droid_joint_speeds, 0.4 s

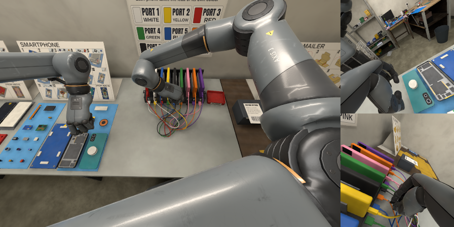R joints 95 43 -106 87 -88 100 -3, 496 -162 93, 13 -11 -99, -42 -91 5, 0, tips 14 40 123, 24 54 125, 6 53 123, -14 43 57. L joints 102 61 -117 93 -56 95 26, 434 215 147, 2 9 -100, 98 -22 0, 8, tips 18 -29 108, 25 -63 109, 6 -44 75, -13 -40 66. Torso joints 636. Base. Head -17 56. Camera 118 -21 578, 53 -17 -83, -30 -95 0

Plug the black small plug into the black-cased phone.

[-0.05, -0.09, 0.00, -0.28, 0.07, 0.07, 0.05, 1.00, 0.000, 0.000, 0.000, 0.000, 0.000, 0.000, 0.000, 0.000, 0.000, 0.000, 0.000, 0.000, 0.00, 0.00, 0.00, 0.00, 0.00, 0.00, 0.00, 0.92, 0.000, 0.000, 0.000, 0.000, 0.000, 0.000, 0.000, 0.000, 0.000, 0.000, 0.000, 0.000, 0.000, 0.000, 0.000, 0.000, 0.00, 0.00]
